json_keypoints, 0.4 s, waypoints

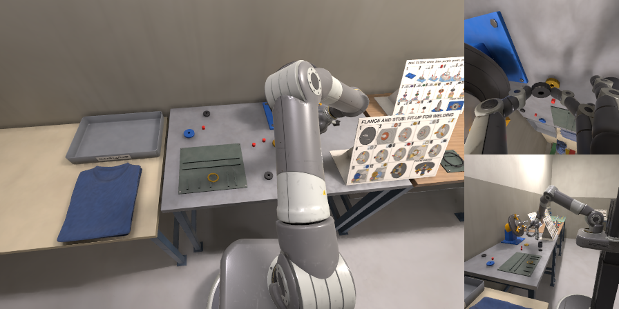R 685 -149 968, 31 41 -86, -95 11 -29, 34, tips 0 -31 175, 30 99 174, 0 27 178, -30 104 172. Base. Head 0 54. Camera 13 157 1694, 59 0 -81, 0 -100 0
{"arm": {"points": [647.3, -198.0, 1070.3, 710.5, -151.8, 975.5, 659.2, -145.8, 959.6], "thumb": [0.0, -30.8, 175.4], "index": [30.3, 99.4, 174.4], "middle": [0.0, 26.6, 177.8], "ring": [-30.3, 104.0, 172.2]}, "base": [0.0, 0.0, 0.000], "head": [-0.001, 0.940]}

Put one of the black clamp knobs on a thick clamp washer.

{"arm": {"points": [615.5, -167.0, 1109.1, 693.0, -109.6, 1035.1, 665.4, -119.2, 1009.0], "thumb": [0.0, -19.7, 172.5], "index": [30.3, 94.4, 175.8], "middle": [0.0, 9.4, 172.6], "ring": [-30.3, 94.5, 175.7]}, "base": [-0.1, 0.0, 0.000]}
